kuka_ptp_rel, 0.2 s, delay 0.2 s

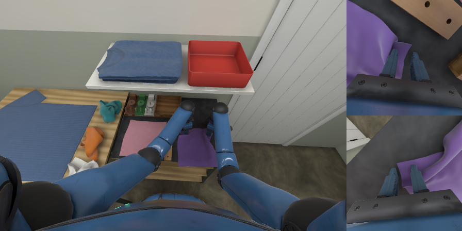R joints -1 18 84 1 -104 -62, 542 -206 18, -2 2 -100, -89 46 3, 30. L joints -29 31 64 1 -96 -42, 546 -46 18, -3 -1 -100, 95 33 -3, 30. Torso joints 619. Head 3 54. Camera 103 4 794, 58 3 -81, 5 -100 0

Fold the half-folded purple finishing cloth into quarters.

R: PTP_REL {A1 -0.01, A2 -0.02, A3 -0.28, A4 0.00, A5 0.31, A6 0.01}
L: PTP_REL {A1 0.02, A2 -0.06, A3 -0.18, A4 -0.01, A5 0.25, A6 -0.02}
